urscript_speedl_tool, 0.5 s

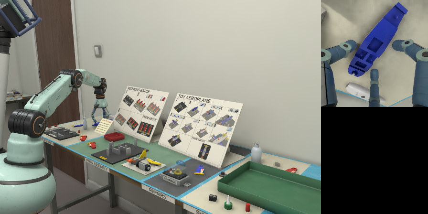R -409 482 1869, 1 100 0, -80 0 60, 72, tips 0 -44 147, 38 22 146, -38 22 146. Base. Camera 518, 0 21 98, 100 2 0

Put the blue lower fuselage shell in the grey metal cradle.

speedl(in_tool([0.000, 0.000, 0.018, 0.00, 0.00, 0.00]), a=5)
rq_move(139)
set_thumb([0.000, 0.009, 0.000])
set_index([-0.008, -0.003, 0.001])
set_middle([0.006, -0.004, 0.000])
set_base([0.000, 0.000, 0.000])
